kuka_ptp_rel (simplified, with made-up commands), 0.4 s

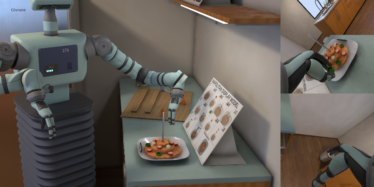R joints 49 67 -47 135 76 -103 105, 420 -203 216, 0 0 -100, 100 0 0, 81, tips 13 -10 103, 18 89 104, 3 90 105. L joints 10 51 5 96 104 -91 -16, 430 393 111, -1 0 -100, -67 74 1, 18, tips 12 -23 105, 18 -54 105, 3 -53 105. Torso joints 306. Base. Camera 1555 -619 752, -76 56 -32, 59 81 0

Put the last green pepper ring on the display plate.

R: PTP_REL {A1 0.10, A2 0.14, A3 0.06, A4 0.25, A5 0.19, A6 -0.16, A7 0.21}
L: PTP_REL {A1 15.64, A2 -7.18, A3 -8.27, A4 -14.68, A5 -8.56, A6 2.79, A7 -0.64}
L: GRIP(3.6)
